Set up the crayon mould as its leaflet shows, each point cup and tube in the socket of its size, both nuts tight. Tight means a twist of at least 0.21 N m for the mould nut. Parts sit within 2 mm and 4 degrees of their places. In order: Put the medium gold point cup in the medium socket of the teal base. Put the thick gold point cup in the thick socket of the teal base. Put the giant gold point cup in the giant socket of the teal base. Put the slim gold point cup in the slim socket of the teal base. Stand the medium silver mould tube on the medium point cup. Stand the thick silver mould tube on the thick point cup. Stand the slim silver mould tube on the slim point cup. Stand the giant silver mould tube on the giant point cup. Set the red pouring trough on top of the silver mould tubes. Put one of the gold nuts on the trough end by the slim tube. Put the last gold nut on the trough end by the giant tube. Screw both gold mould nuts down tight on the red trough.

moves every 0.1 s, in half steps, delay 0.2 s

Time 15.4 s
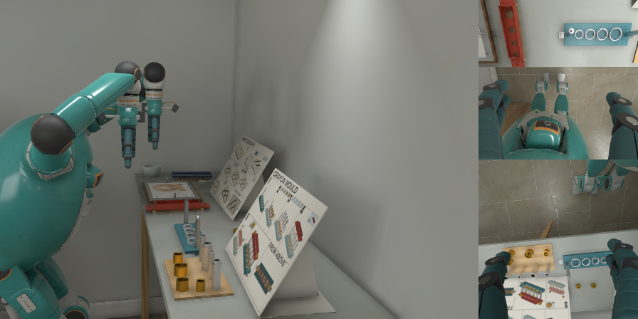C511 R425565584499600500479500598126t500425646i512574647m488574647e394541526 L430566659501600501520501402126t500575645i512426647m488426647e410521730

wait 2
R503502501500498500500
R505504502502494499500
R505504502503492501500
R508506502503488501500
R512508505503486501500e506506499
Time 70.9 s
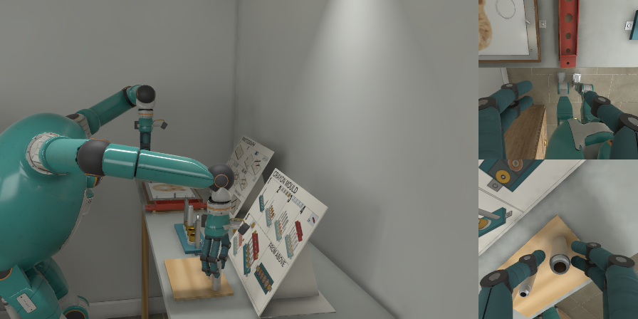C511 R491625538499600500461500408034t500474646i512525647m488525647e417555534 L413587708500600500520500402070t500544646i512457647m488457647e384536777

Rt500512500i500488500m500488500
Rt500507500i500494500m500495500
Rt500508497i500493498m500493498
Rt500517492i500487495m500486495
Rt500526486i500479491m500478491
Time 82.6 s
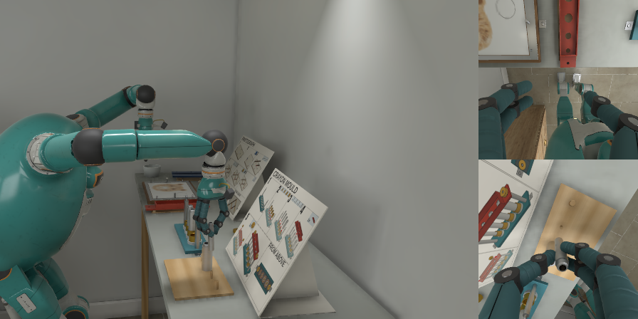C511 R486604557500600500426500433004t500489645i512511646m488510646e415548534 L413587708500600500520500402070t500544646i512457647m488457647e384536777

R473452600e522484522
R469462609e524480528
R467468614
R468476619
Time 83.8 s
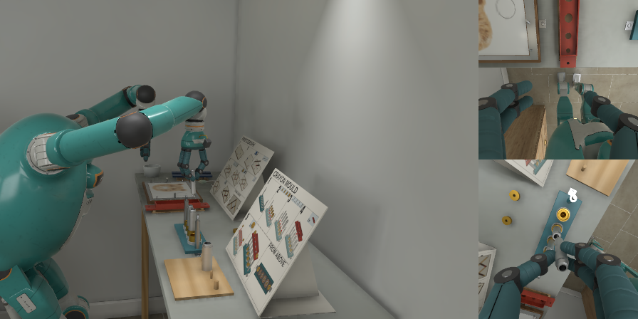C511 R467587627500600500426500433004t500489645i512511646m488510646e436541560 L413587708500600500520500402070t500544646i512457647m488457647e384536777

R485572559
R488580541
R493582524
R498566513
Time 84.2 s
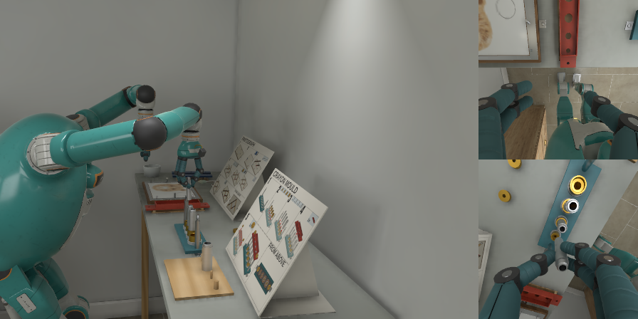C511 R462599644500600500426499433004t500489645i512511646m488510646e442546572 L413587708500600500520500402070t500544646i512457647m488457647e384536777

R498546505
R498524501
R500508500
hold
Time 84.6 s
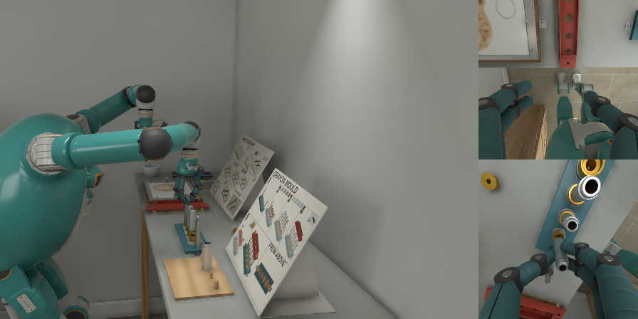C511 R461614648500600500426500433004t500489645i512511646m488510646e445553575 L413587708500600500520500402070t500544646i512457647m488457647e384536777

hold
R504498500499500507500
R509496500497500511500
R507498501498500508500
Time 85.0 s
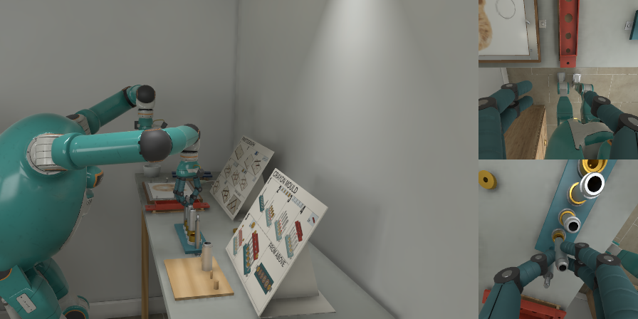C511 R461615648500600500426500433004t500489645i512511646m488510646e445553574 L413587708500600500520500402070t500544646i512457647m488457647e384536777

hold
hold
hold
R498502501
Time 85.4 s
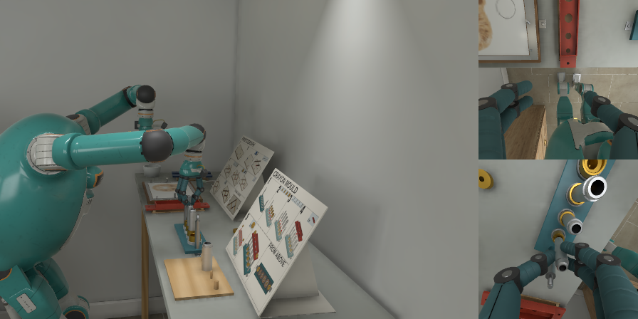C511 R462614648494600499426495433004t500489645i512511646m488510646e445554576 L413587708500600500520500402070t500544646i512457647m488457647e384536777

R498504501
R500508500
R500510500
R500510500e499498498
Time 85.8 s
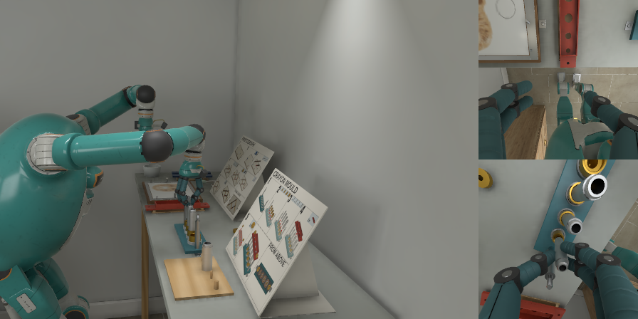C511 R462615648494600499426495433004t500489645i512511646m488510646e445554576 L413587708500600500520500402070t500544646i512457647m488457647e384536777

R500510500
R500510500
R500512500
R500510500t500508497i500493498m500492497
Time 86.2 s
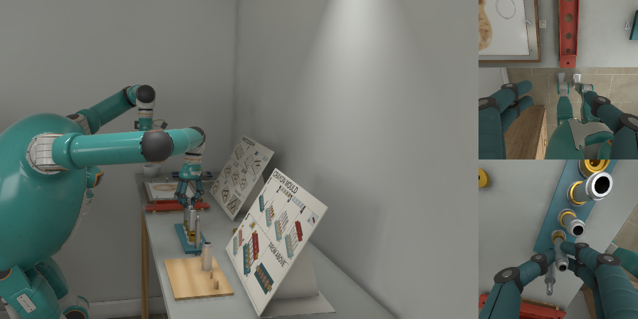C511 R462617648494600499426495433004t500489645i512511646m488510646e445554576 L413587708500600500520500402070t500544646i512457647m488457647e384536777

R500510500
R500508500
hold
hold
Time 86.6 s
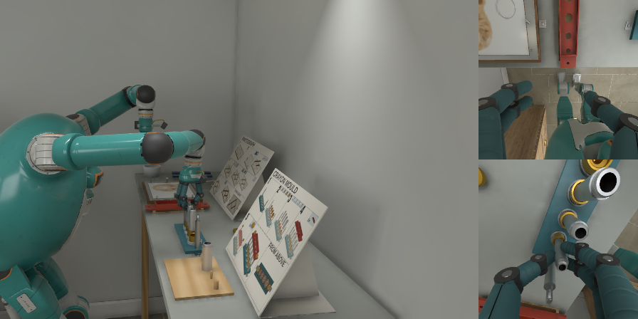C511 R462620648494600499426495433004t500489645i512511646m488510646e446556576 L413587708500600500520500402070t500544646i512457647m488457647e384536777

hold
Rt500505498i500496498m500496498
R500498500t500501500i500499500m500499500
R500496500t500498500i500502500m500502500
R500496500t500497500i500503500m500503500
R500496500t500496500i500504500m500504500
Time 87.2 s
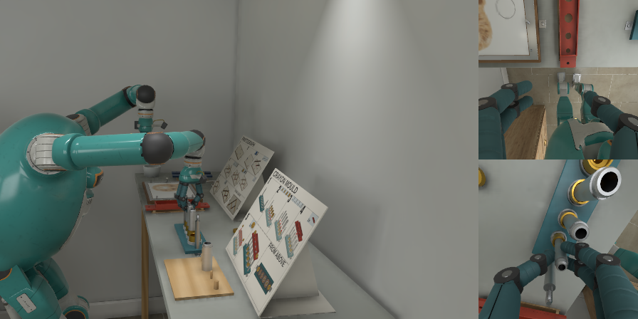C511 R462620648494600499426495433006t500488645i512511647m488511646e446556576 L413587708500600500520500402070t500544646i512457647m488457647e384536777

R500494500t500493500i500508500m500508500
R500482500
R500466500i500504500
R501452497t500498500
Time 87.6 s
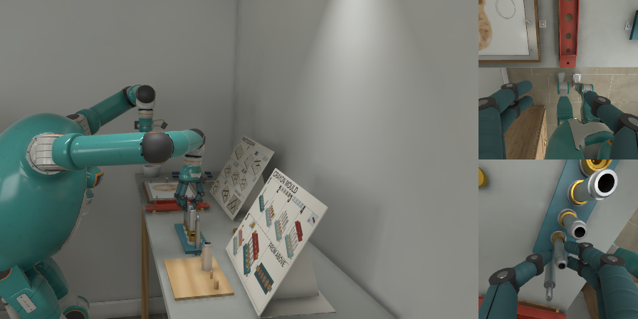C511 R462618648494600499426495433018t500482645i512517647m488517646e446555576 L413587708500600500520500402070t500544646i512457647m488457647e384536777

R501446490t500496500i500504500m500504500
R508452466t500491500i500508500m500508500
R516462438
R524476411501500497500t500495500m500505500
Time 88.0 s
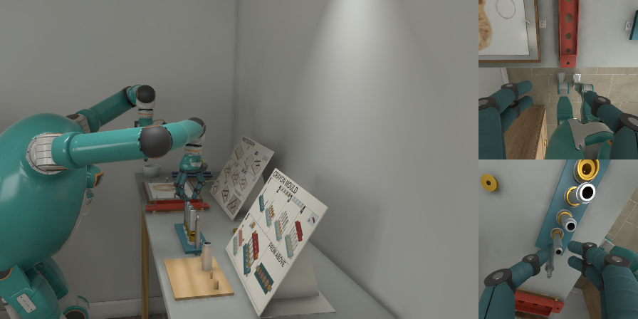C511 R462608646494600499426495433027t500477645i512522647m488521646e445551575 L413587708500600500520500402070t500544646i512457647m488457647e384536777

R529488392e461492417
R531494382e454490418
R529494383499500498500
R531494382
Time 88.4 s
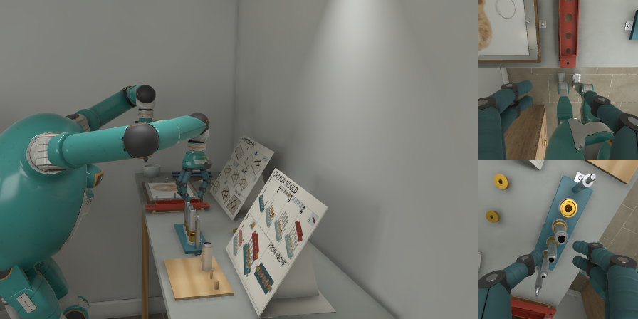C511 R468603626496600500426496433040t500471645i512528647m488528646e438548561 L413587708500600500520500402070t500544646i512457647m488457647e384536777

R531494382501500497500
R531494382
R531496382499500498500
R532504384498500497500
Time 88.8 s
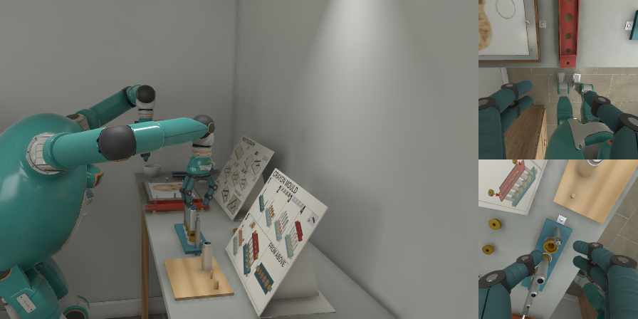C511 R474602600497600500426498433040t500471645i512528647m488528646e427548545 L413587708500600500520500402070t500544646i512457647m488457647e384536777

R530514389
R525528409
R518542430499500498500
R511544457
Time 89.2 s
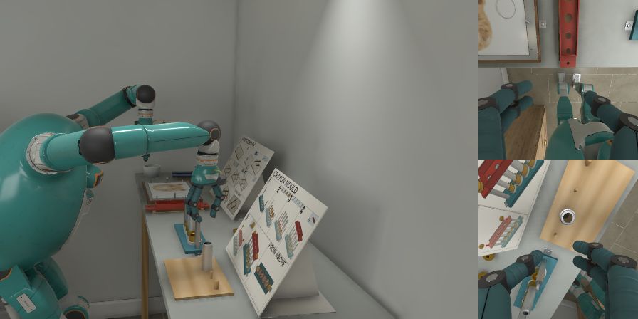C511 R481604575498600500426499433040t500471645i512528647m488528646e418548537 L413587708500600500520500402070t500544646i512457647m488457647e384536777

R505538481e496500497
R502522495
hold
hold
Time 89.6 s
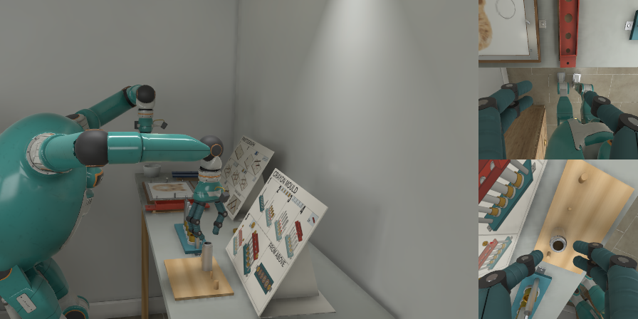C511 R483612567499600500426499433040t500471645i512528647m488528646e416550535 L413587708500600500520500402070t500544646i512457647m488457647e384536777

hold
R501512502
R503528501
R502542499
R502548499
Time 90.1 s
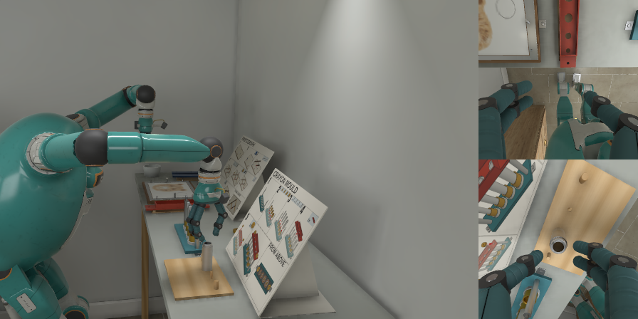C511 R483614567499600500426499433040t500471645i512528647m488528646e416550535 L413587708500600500520500402070t500544646i512457647m488457647e384536777

R500544500
R500532500
R500516500
hold
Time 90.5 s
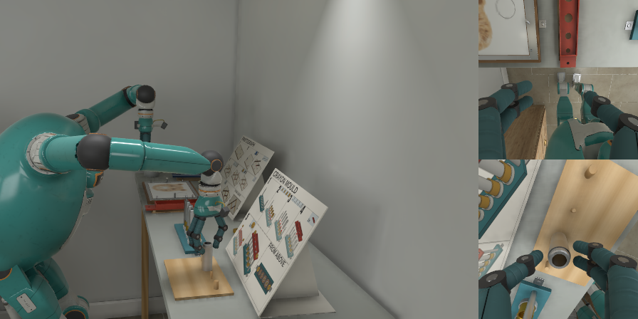C511 R483623567499600500426499433040t500471645i512528647m488528646e417552535 L413587708500600500520500402070t500544646i512457647m488457647e384536777

hold
Rt500504500i500495500m500496500
Rt500512500i500488500m500488500
Rt500509500i500492500m500492500
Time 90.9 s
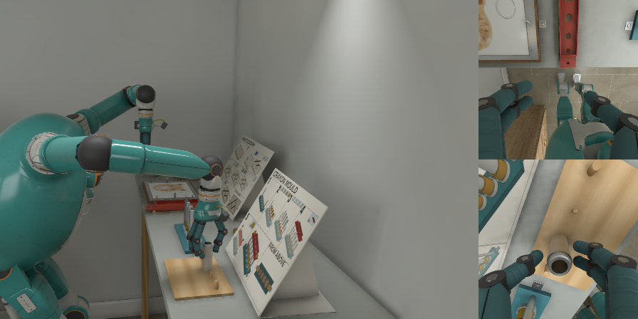C511 R483625567499600500426499433040t500471645i512528647m488528646e417553535 L413587708500600500520500402070t500544646i512457647m488457647e384536777

Rt500508498i500494498m500494499
Rt500517493i500487495m500488496
Rt500526487i500479491m500480492
Rt500526487i500477491m500479491
